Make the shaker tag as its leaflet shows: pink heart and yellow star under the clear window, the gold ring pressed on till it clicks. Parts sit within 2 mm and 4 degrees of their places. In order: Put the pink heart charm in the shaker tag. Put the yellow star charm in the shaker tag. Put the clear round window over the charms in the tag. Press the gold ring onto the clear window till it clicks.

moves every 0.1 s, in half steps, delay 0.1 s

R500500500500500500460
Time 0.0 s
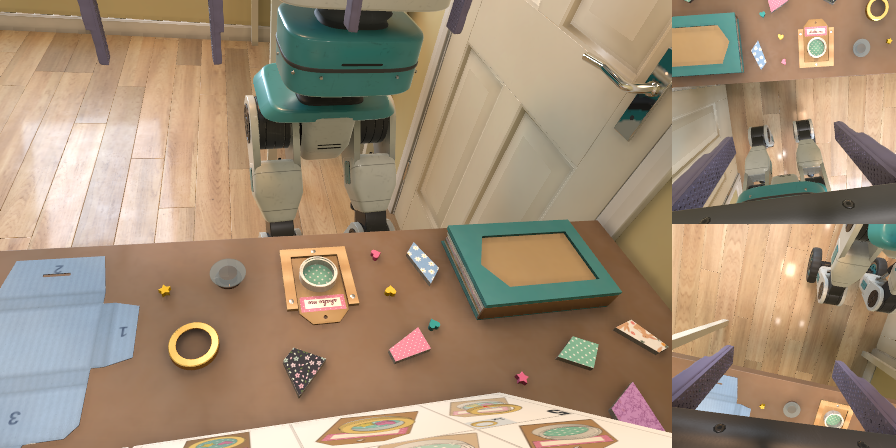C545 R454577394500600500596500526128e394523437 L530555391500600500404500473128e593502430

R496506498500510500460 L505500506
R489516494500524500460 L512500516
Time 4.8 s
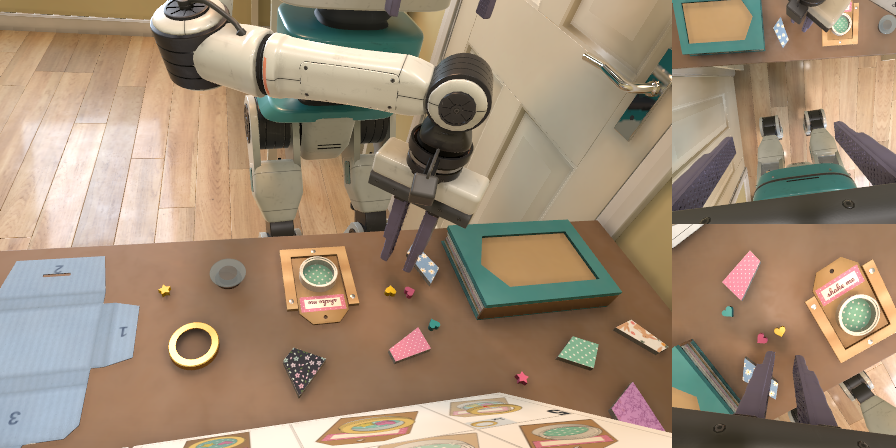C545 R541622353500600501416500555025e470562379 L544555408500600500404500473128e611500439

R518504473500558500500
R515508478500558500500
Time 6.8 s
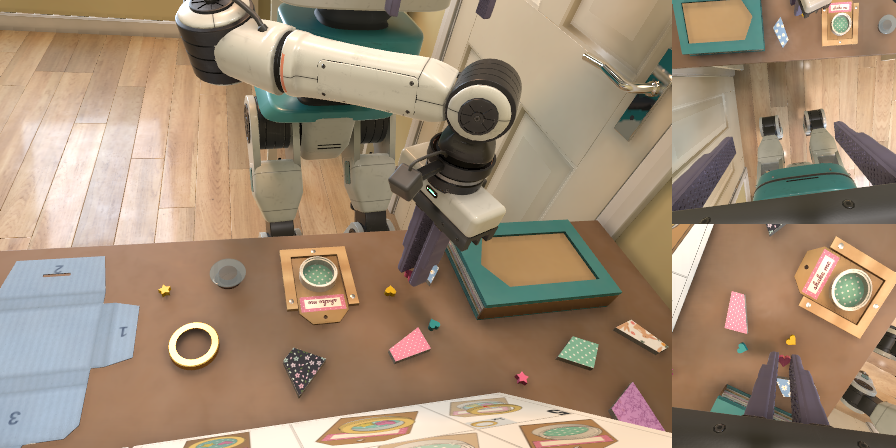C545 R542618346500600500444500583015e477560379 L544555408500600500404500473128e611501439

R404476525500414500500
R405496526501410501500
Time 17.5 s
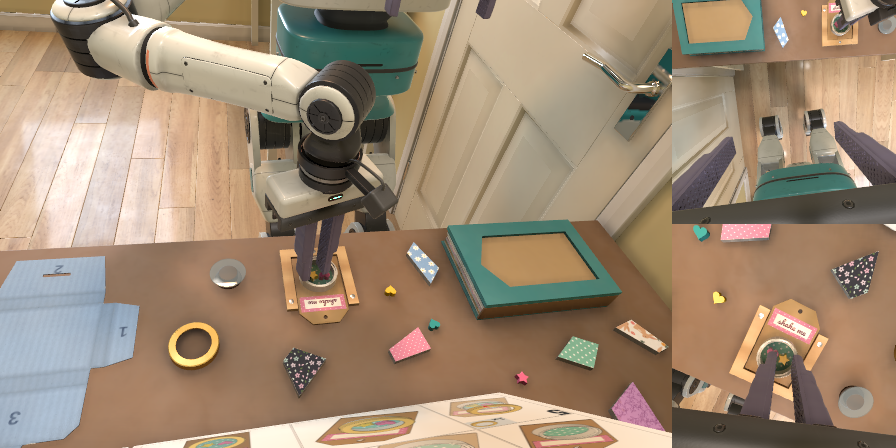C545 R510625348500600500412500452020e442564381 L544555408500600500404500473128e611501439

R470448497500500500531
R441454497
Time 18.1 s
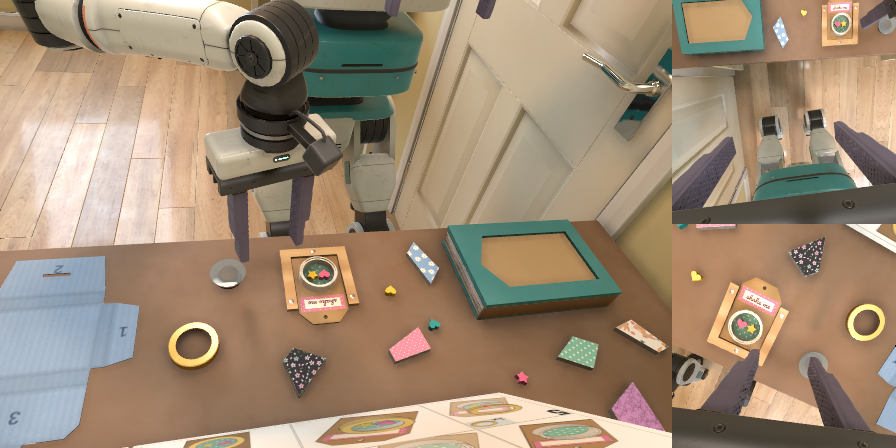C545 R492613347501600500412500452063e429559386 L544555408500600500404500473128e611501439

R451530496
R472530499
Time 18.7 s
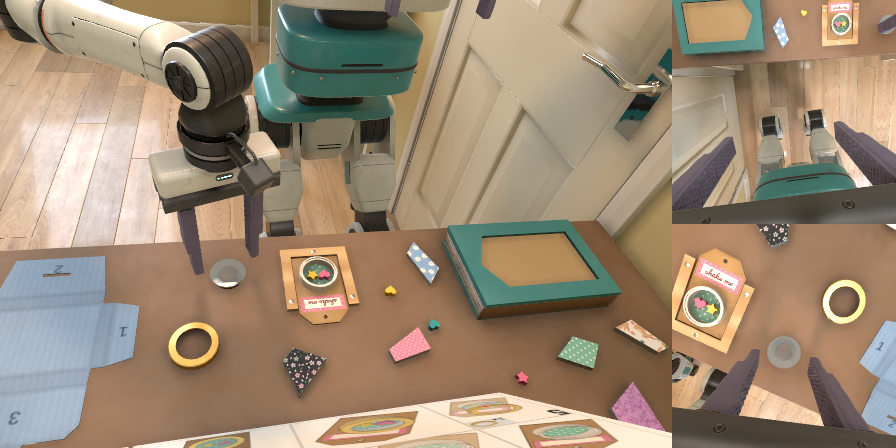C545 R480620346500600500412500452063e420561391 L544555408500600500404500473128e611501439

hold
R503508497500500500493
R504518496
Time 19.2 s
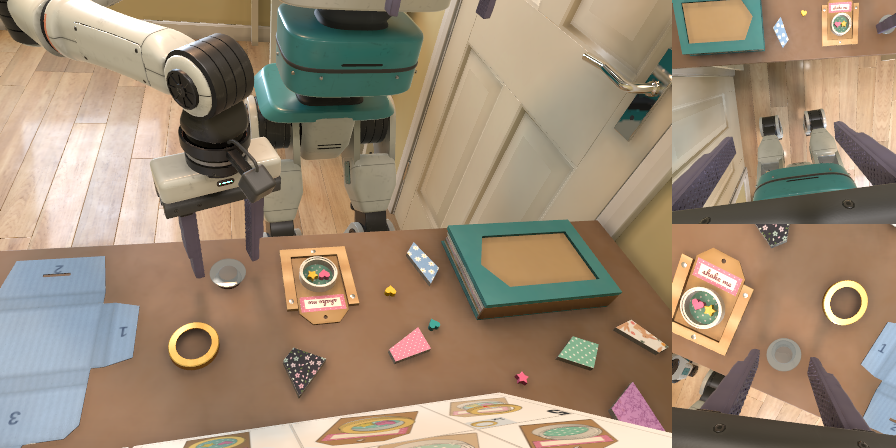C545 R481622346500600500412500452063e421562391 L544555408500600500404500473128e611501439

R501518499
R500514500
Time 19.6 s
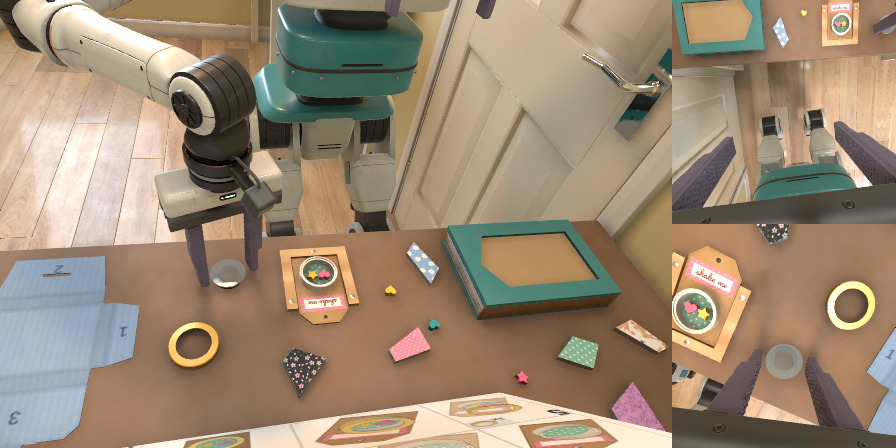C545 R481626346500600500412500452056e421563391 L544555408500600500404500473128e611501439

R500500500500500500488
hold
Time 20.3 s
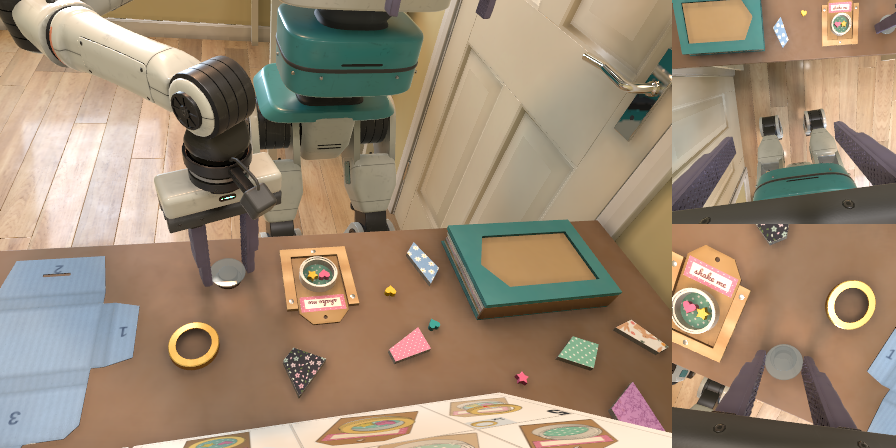C545 R481625346500600500412500452047e421563391 L544555408500600500404500473128e611501439

R521448508
R546448515
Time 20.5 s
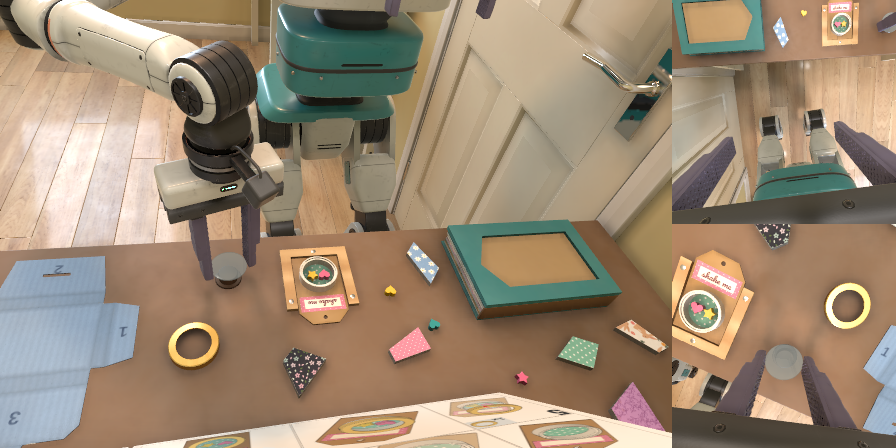C545 R482622346500600500412500452047e422562390 L544555408500600500404500473128e611501439

R571458522
R582478525
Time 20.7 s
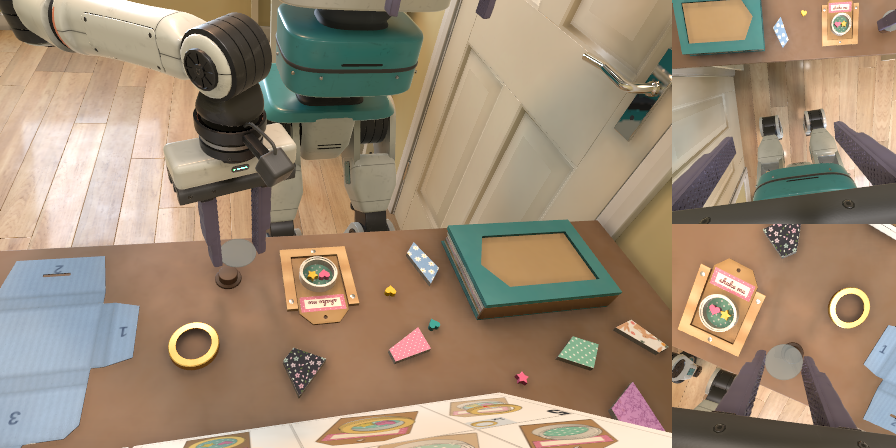C545 R489615348500600500412500452047e427559387 L544555408500600500404500473128e611501439

R579498525
R567504520e545496481
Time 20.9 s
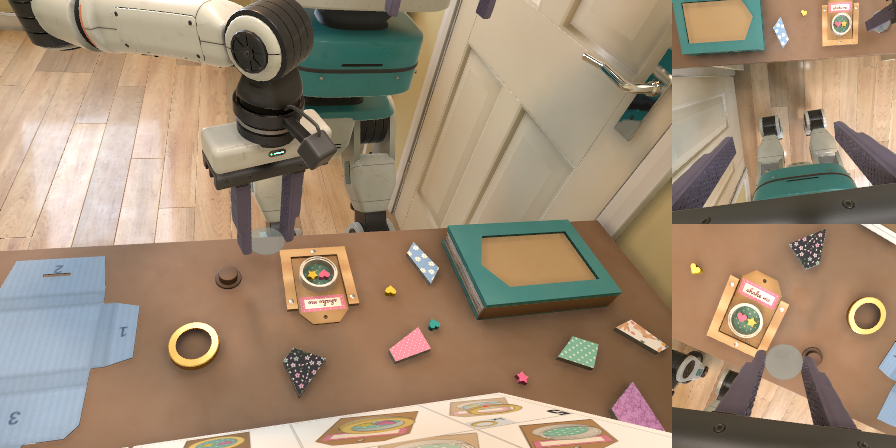C545 R498613351500600500412500452047e434560384 L544555408500600500404500473128e611501439

R554504516
R538502512
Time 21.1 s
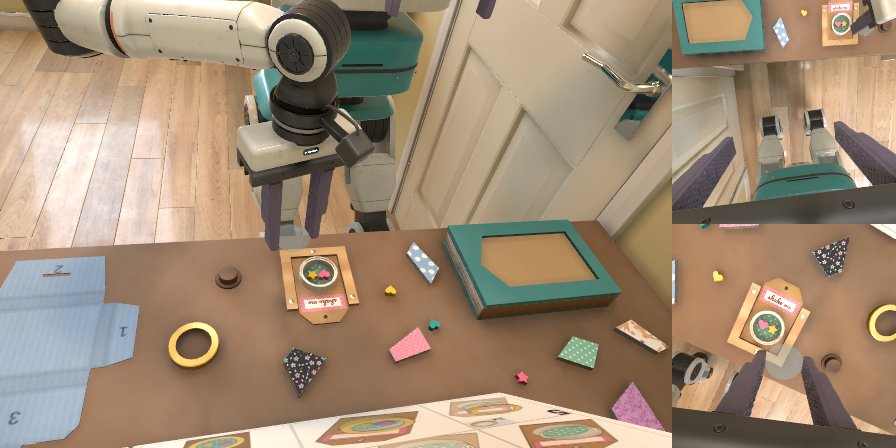C545 R505613353500600500412500452047e438559382 L544555408500600500404500473128e611501439

R524504508
R511502503
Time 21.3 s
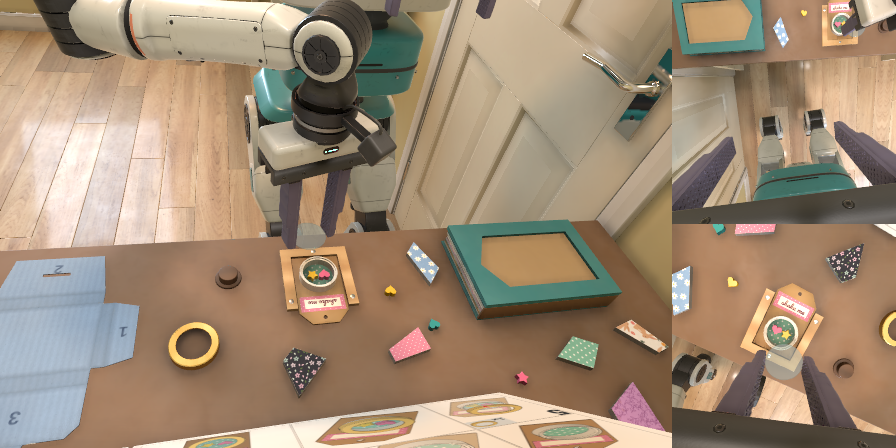C545 R508614354500600500412500452047e440559381 L544555408500600500404500473128e611501439

hold
hold
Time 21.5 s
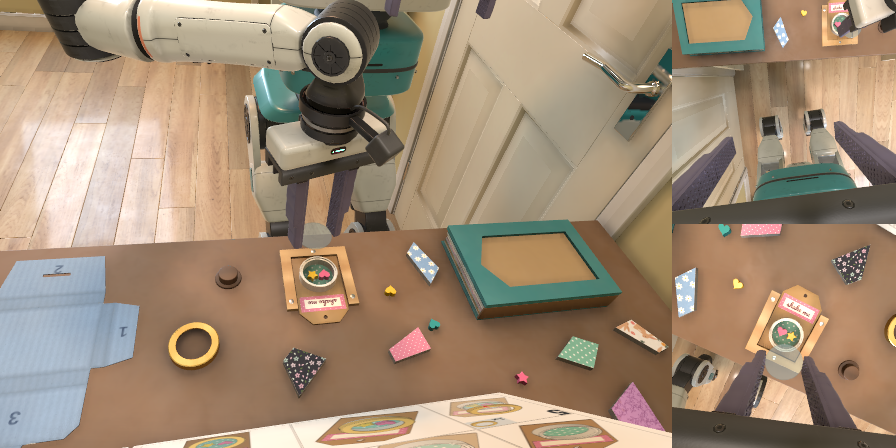C545 R509614354500600500412500452047e440559381 L544555408500600500404500473128e611501439

R505508493
R509518483
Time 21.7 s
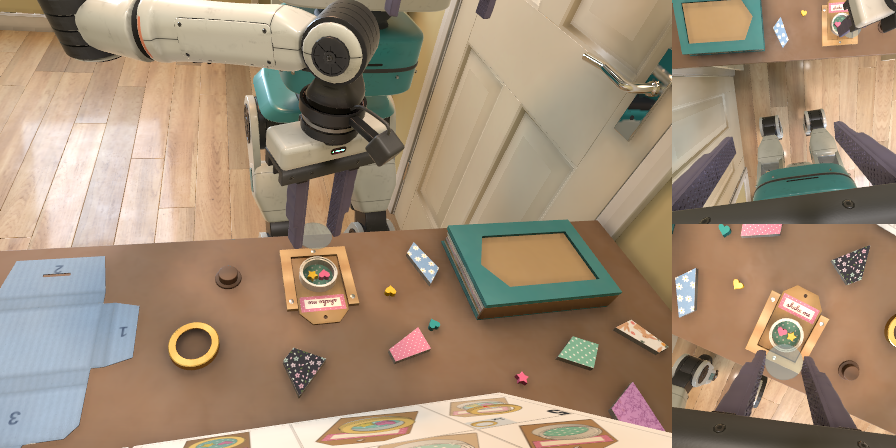C545 R509614354500600500412500452047e441559381 L544555408500600500404500473128e611501439

R514528477
R513536475
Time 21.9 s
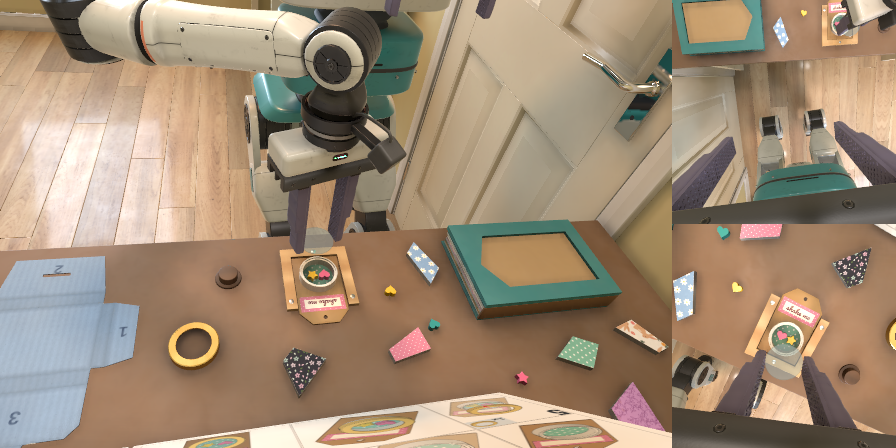C545 R511616352500600500412500452047e443561381 L544555408500600500404500473128e611501439

R509536483
R505532493
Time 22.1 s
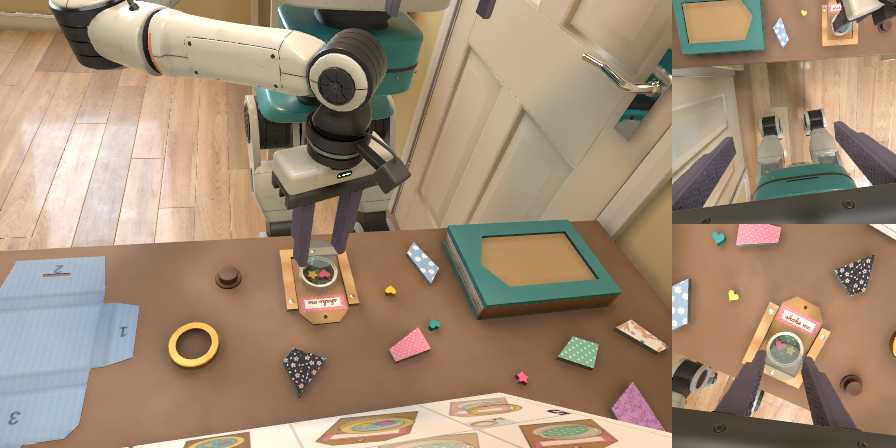C545 R512620350500600501412500452047e444561381 L544555408500600500404500473128e611501439

R500526500
R500516500
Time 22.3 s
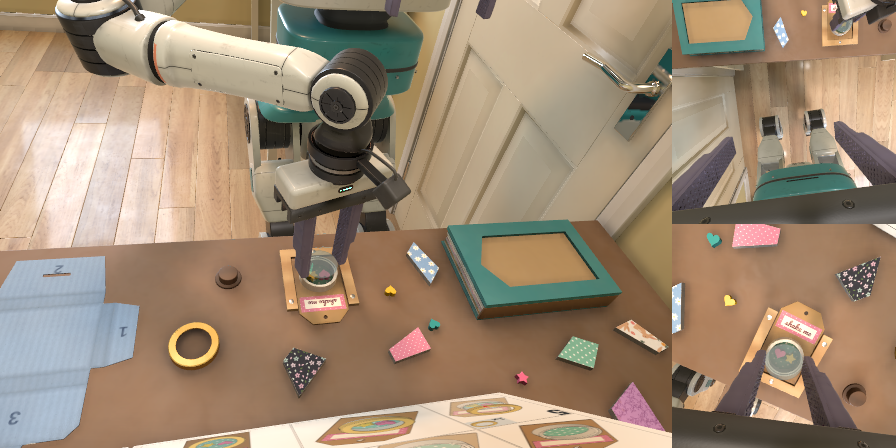C545 R512624349500600500412500452047e444564381 L544555408500600500404500473128e611501439

R500508500
hold
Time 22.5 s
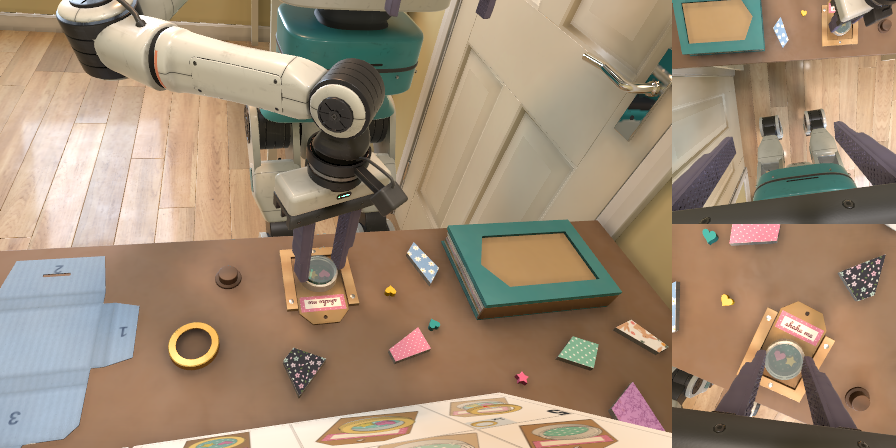C545 R512625349500600500412500452047e444564381 L544555408500600500404500473128e611501439

hold
hold
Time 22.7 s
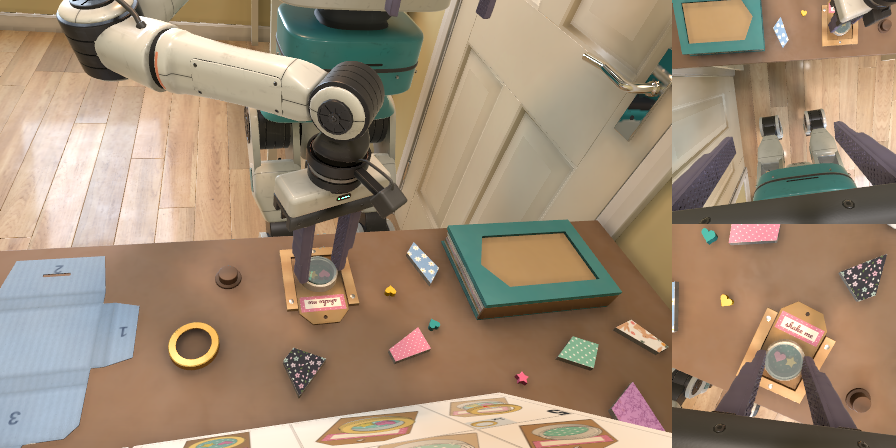C545 R512626349500600500412500452047e444564381 L544555408500600500404500473128e611501439

R499498499
hold
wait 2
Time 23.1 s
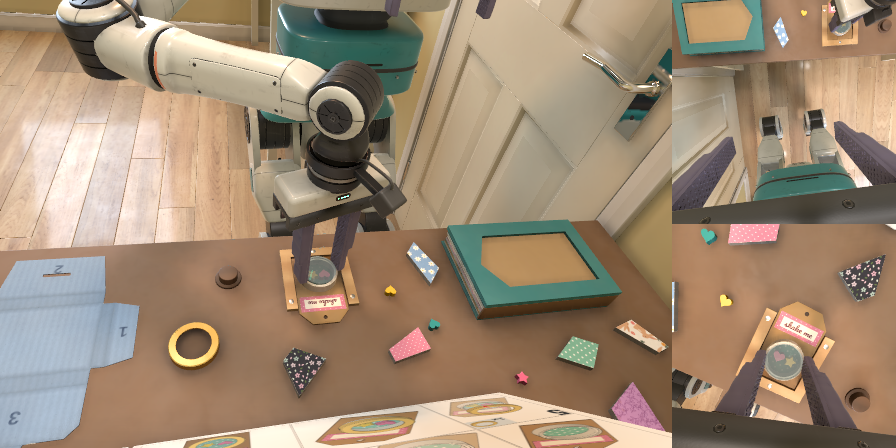C545 R512625349500600500412500452047e444564381 L544555408500600500404500473128e611501439

hold
R500500500500500500510
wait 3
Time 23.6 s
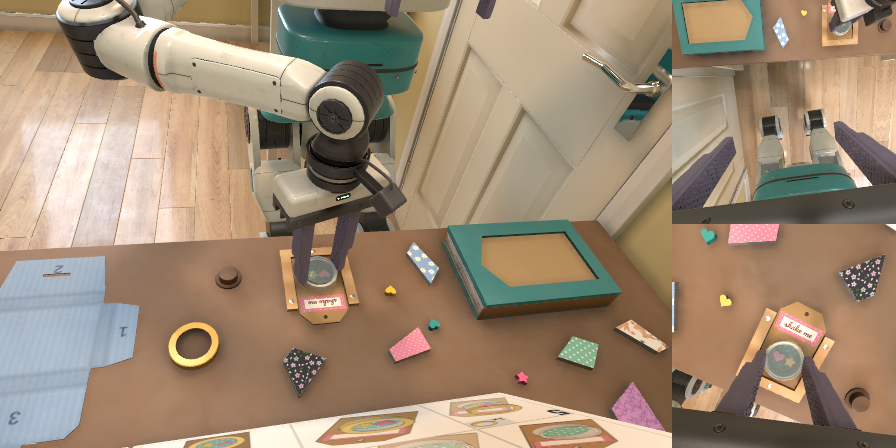C545 R512625349500600500412500452057e444564381 L544555408500600500404500473128e611501439

hold
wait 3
R500488500500500500517
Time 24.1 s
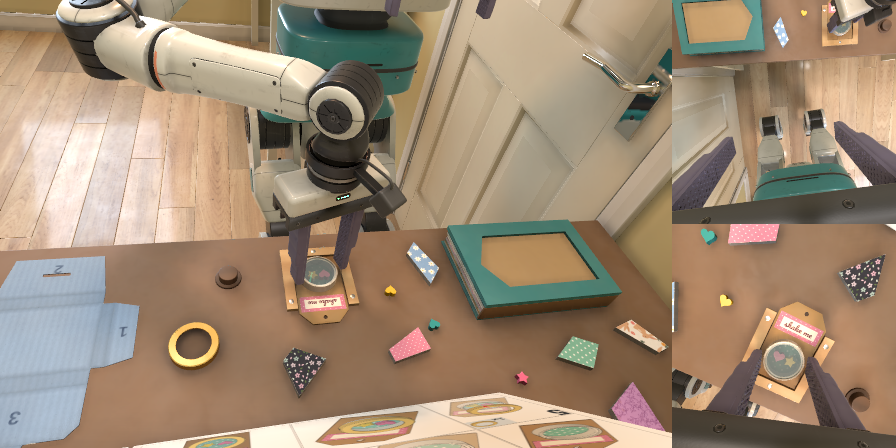C545 R512625349500600500412500452057e444564381 L544555408500600500404500473128e611501439

R496472498
R485454489
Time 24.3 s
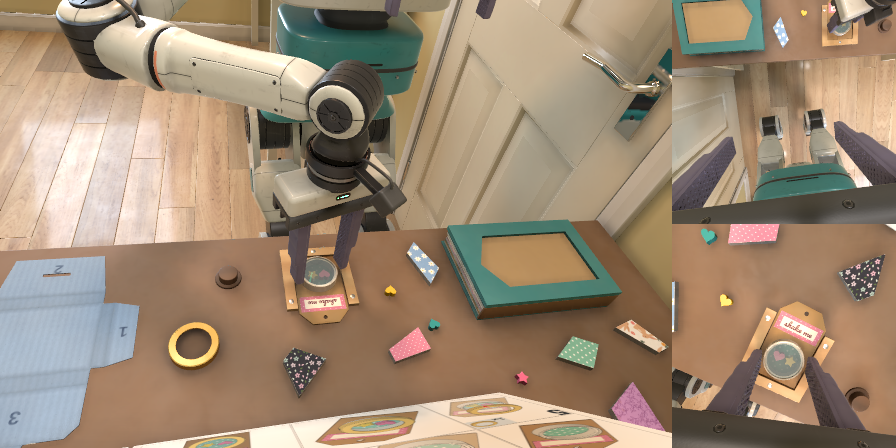C545 R512625349500600500412500452057e444564381 L544555408500600500404500473128e611501439

R470444476
R444454456
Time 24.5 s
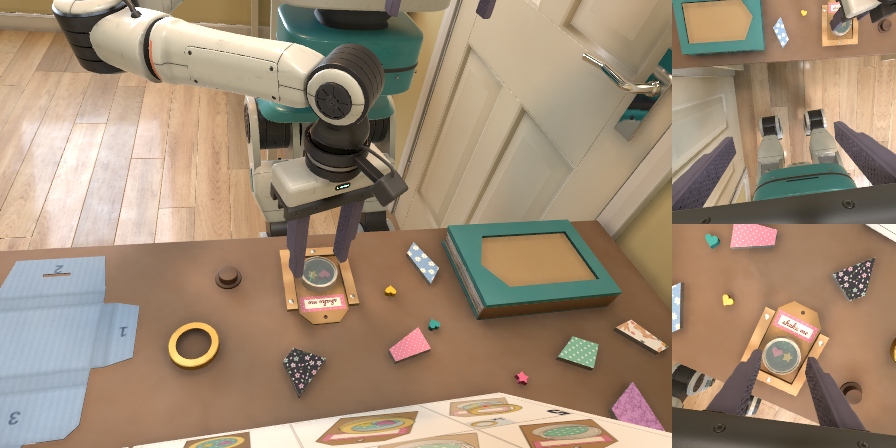C545 R511620348500600500412500452061e443561381 L544555408500600500404500473128e611501439

R422472438
R410490427
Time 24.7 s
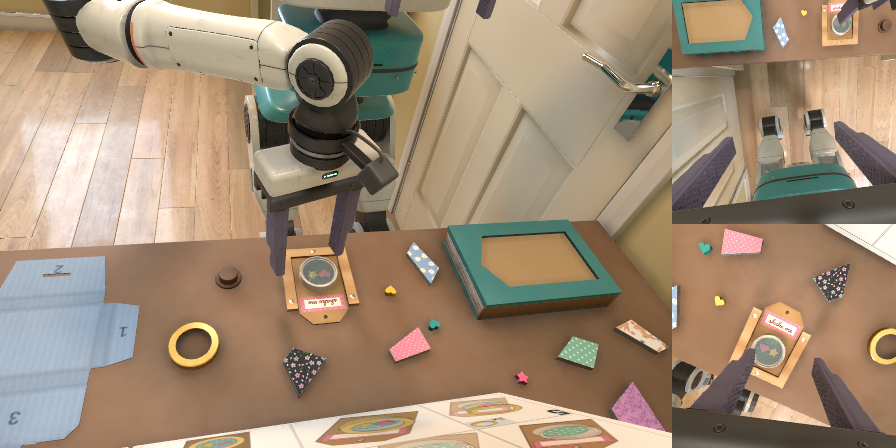C545 R505614344500600500412500452074e441559381 L544555408500600500404500473128e611501439

R409500426
R412508429
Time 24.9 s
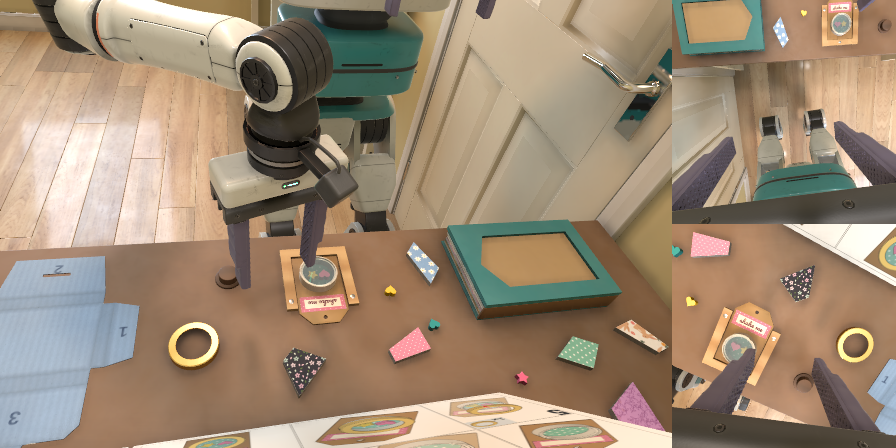C545 R495613336501600500412501452074e437557382 L544555408500600500404500473128e611501439

R418514436
R437526451
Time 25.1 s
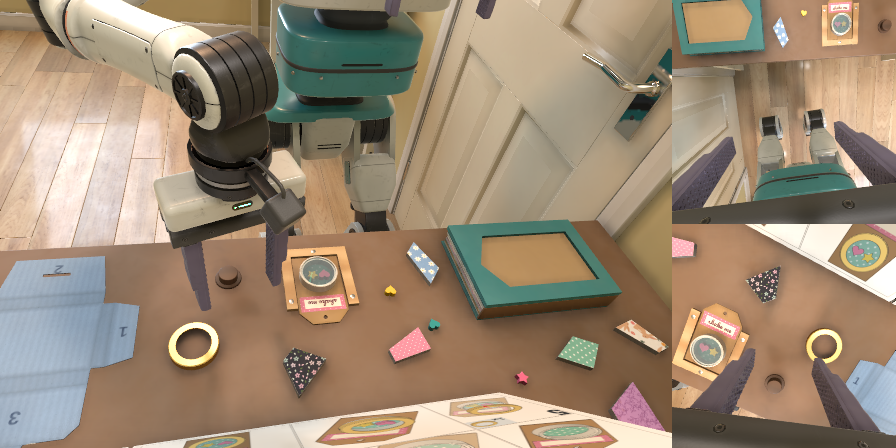C545 R483614326501600501412501452074e435557383 L544555408500600500404500473128e611501439

R456536467
R477536480
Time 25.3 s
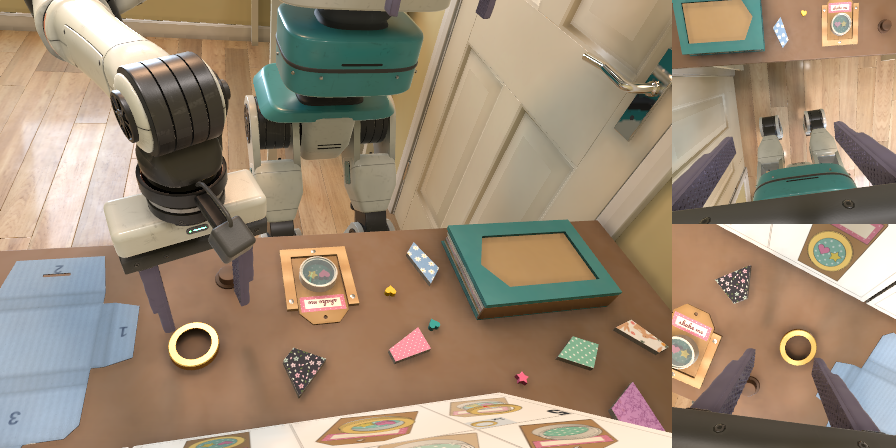C545 R477617321501600501412501452074e435558383 L544555408500600500404500473128e611501439

R492528491
R499514499
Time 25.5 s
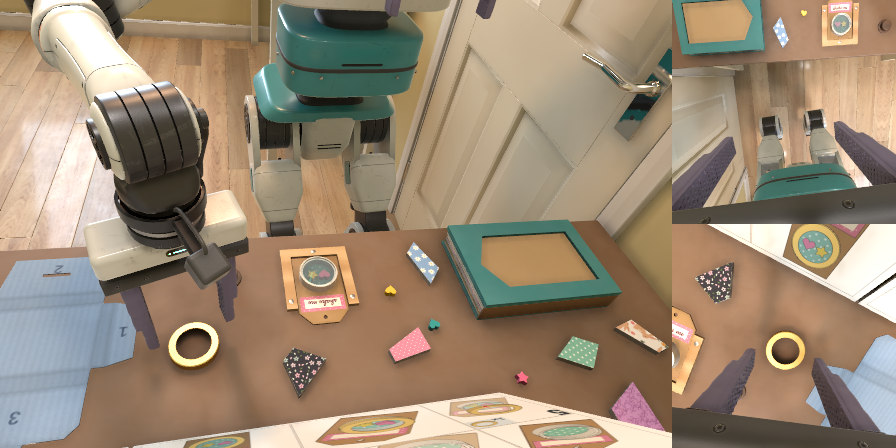C545 R475620320501600501412501452074e435559383 L544555408500600500404500473128e611501439

hold
hold
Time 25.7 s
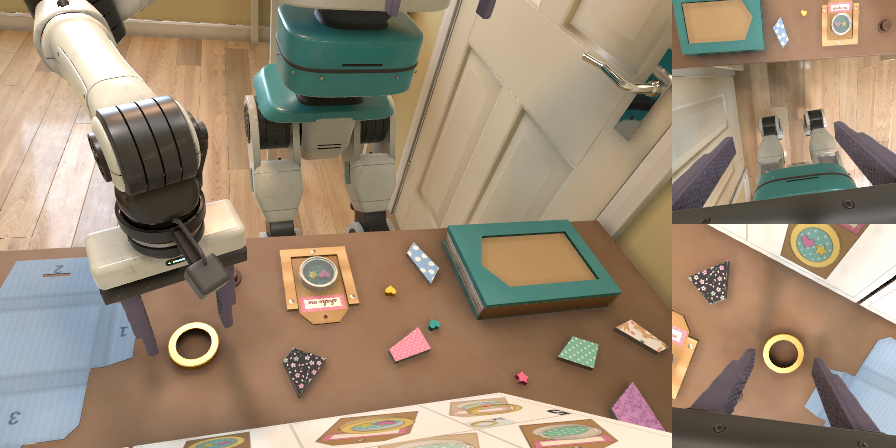C545 R475622320500600500412500452074e435560383 L544555408500600500404500473128e611501439

hold
R503510500500500500494
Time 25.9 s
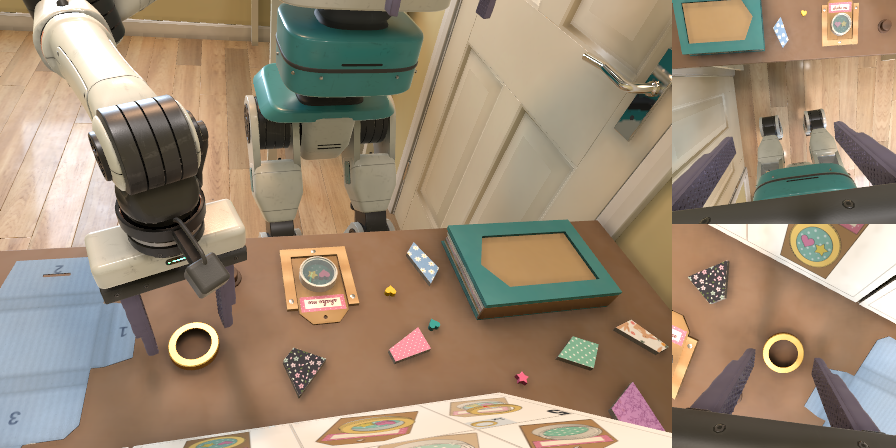C545 R475622320500600500412500452074e435560383 L544555408500600500404500473128e611501439

R504522499
R503528497
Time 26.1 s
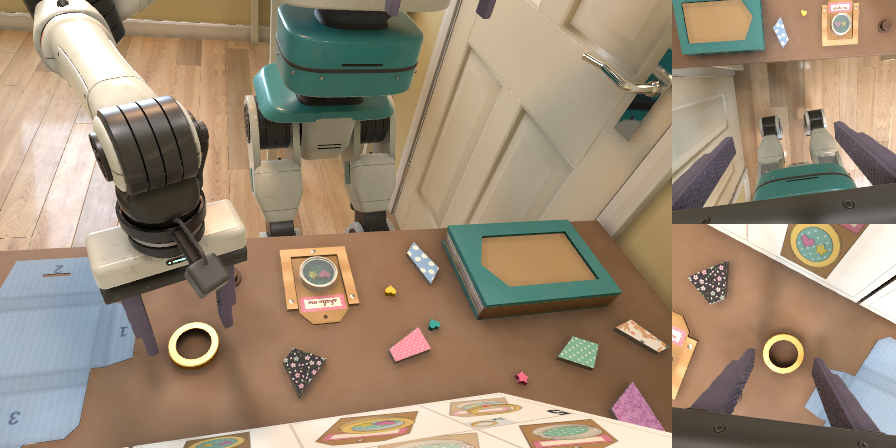C545 R475623320500600500412500452074e435560383 L544555408500600500404500473128e611501439

R503526497
R501522499
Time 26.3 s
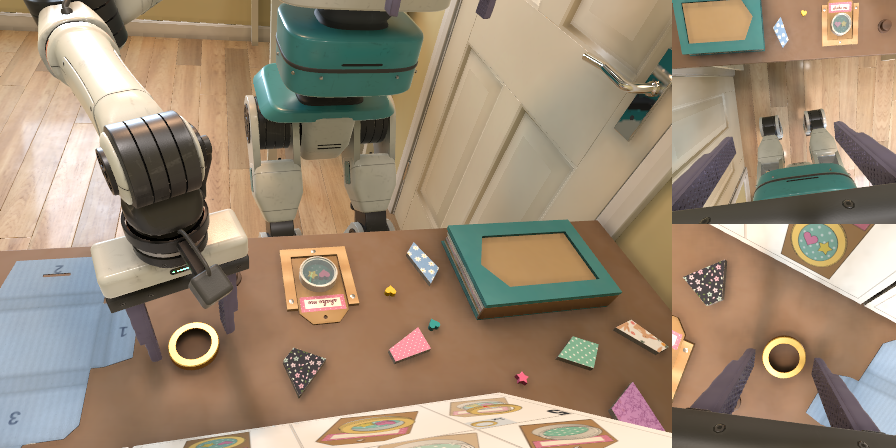C545 R475626319500600500412500452068e436562383 L544555408500600500404500473128e611501439

R500514500
R500506500
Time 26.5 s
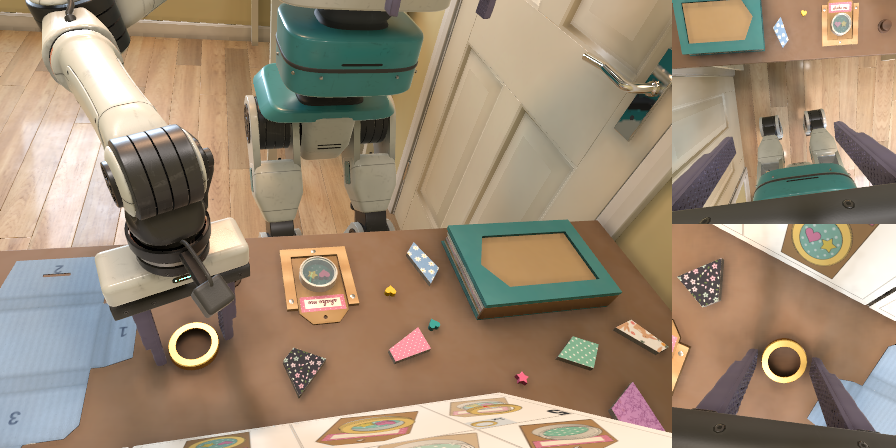C545 R475629319500600500412500452068e436562383 L544555408500600500404500473128e611501439

R500502500
hold
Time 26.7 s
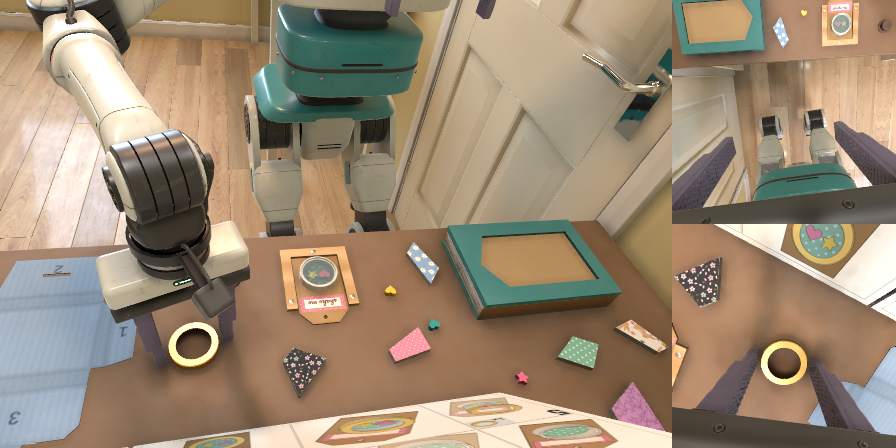C545 R475629319500600500412500452068e436563383 L544555408500600500404500473128e611501439

R500500500500500500479
hold
hold
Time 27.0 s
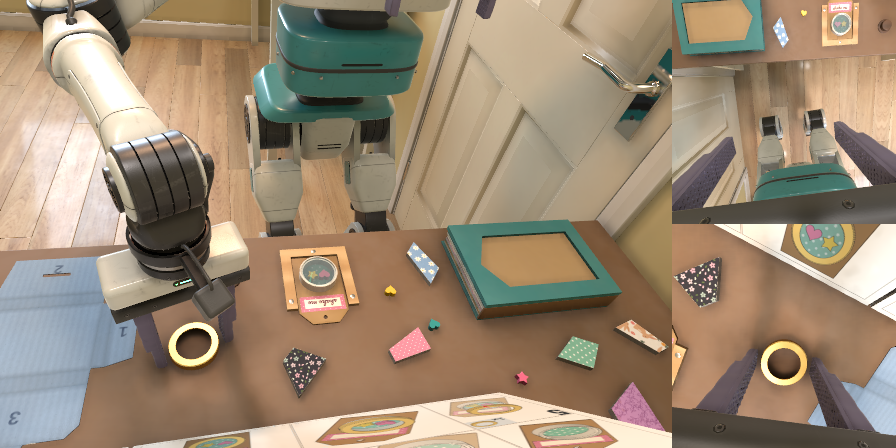C545 R475629319500600500412500452068e436563383 L544555408500600500404500473128e611501439

hold
hold
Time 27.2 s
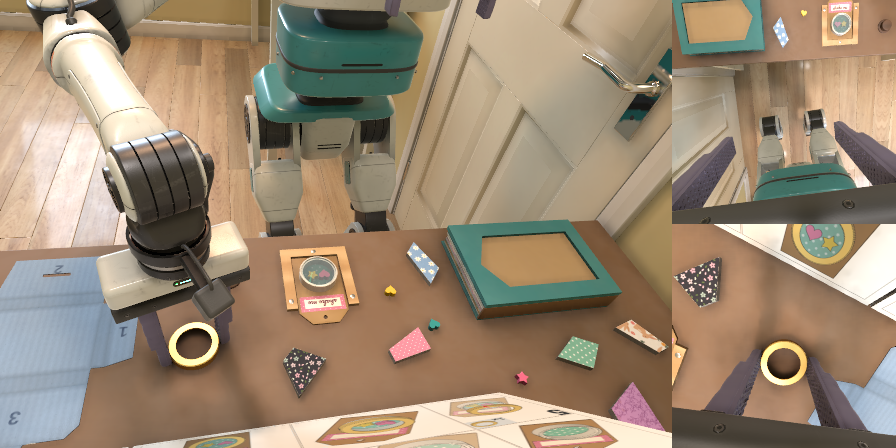C545 R475629319500600500412500452059e436563383 L544555408500600500404500473128e611501439

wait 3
R500486500
R501470501
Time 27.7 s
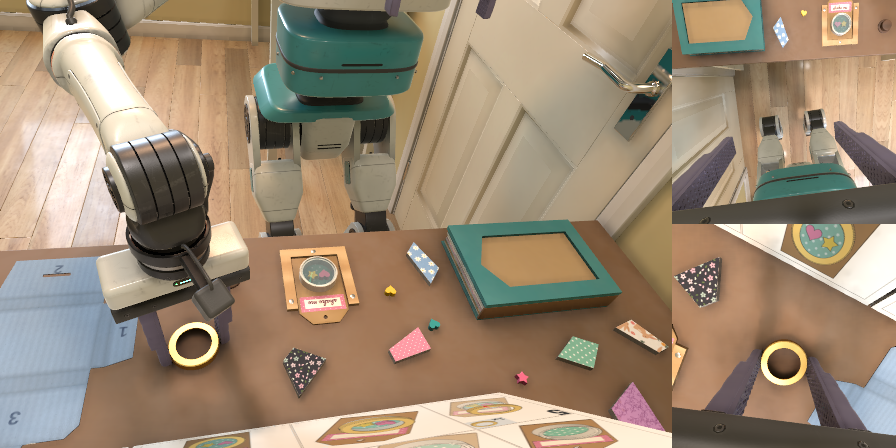C545 R475629319500600500412500452059e436563383 L544555408500600500404500473128e611501439

R507450507
R516436518
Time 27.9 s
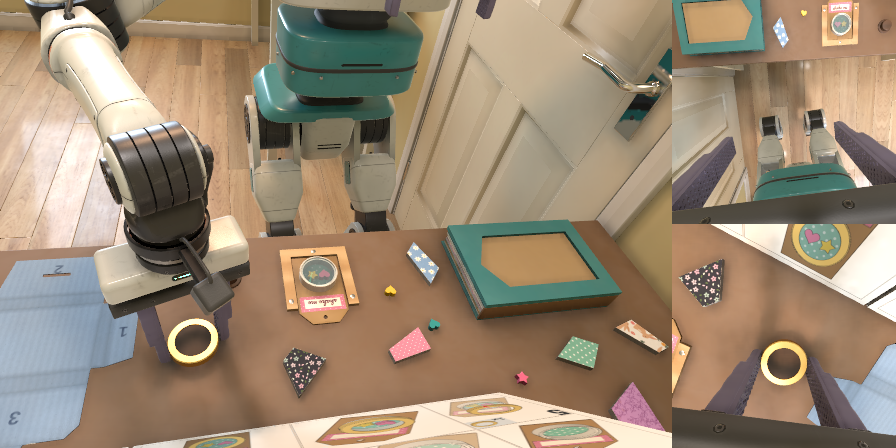C545 R476625319500600500412500452059e435560383 L544555408500600500404500473128e611501439

R539438540
R562452565
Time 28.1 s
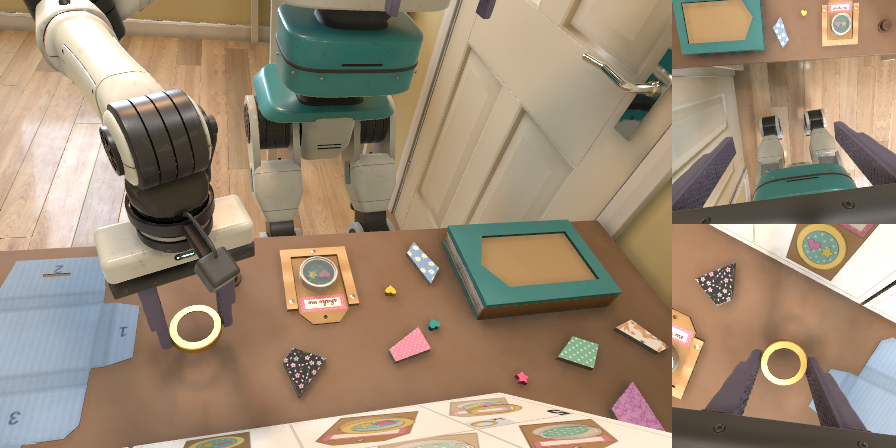C545 R477619321500600500412500452059e435559383 L544555408500600500404500473128e611501439

R575476580
R581496586
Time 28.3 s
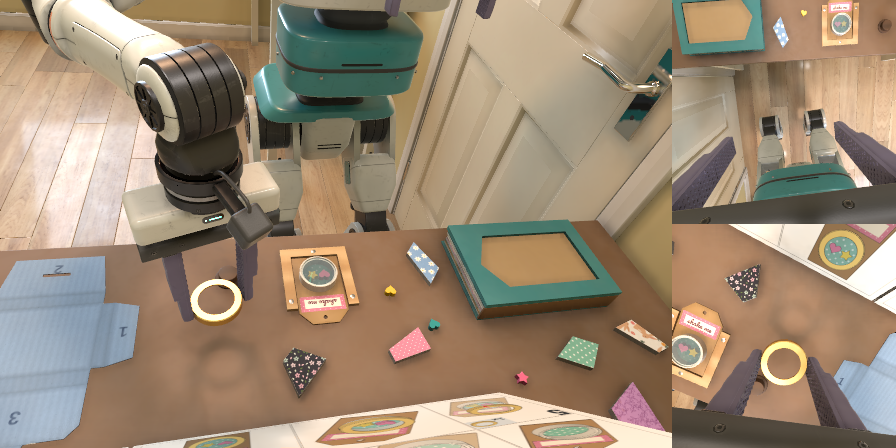C545 R486613330500600499412500452059e434557384 L544555408500600500404500473128e611501439

R579506585
R573506577
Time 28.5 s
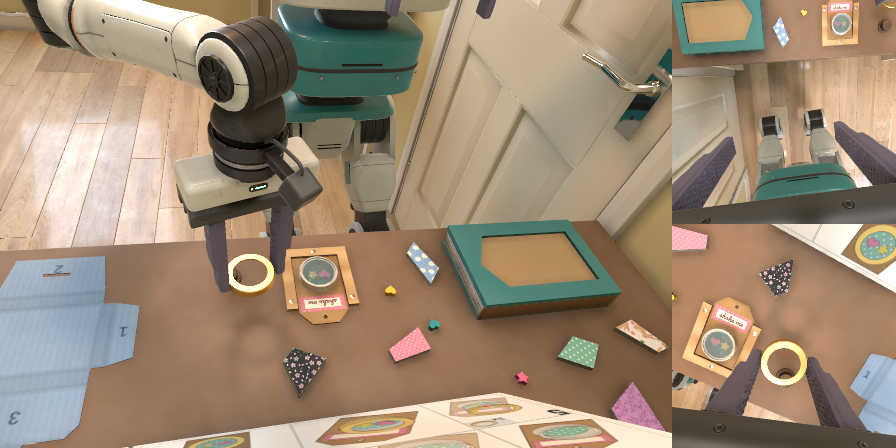C545 R495613340500600499412500452059e435558383 L544555408500600500404500473128e611501439

R562504565
R548504553
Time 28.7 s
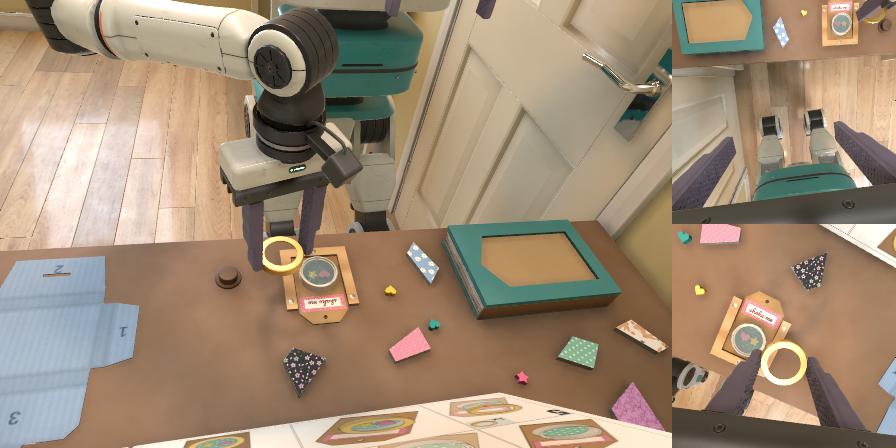C545 R501613346500600499412500452059e436559383 L544555408500600500404500473128e611501439

R534502537
R521502524
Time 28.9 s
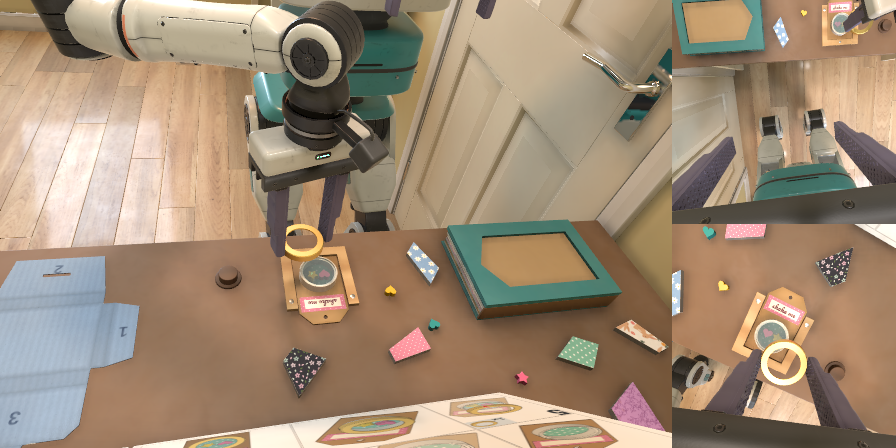C545 R506614352500600500412500452059e438559382 L544555408500600500404500473128e611501439

R509502510
hold
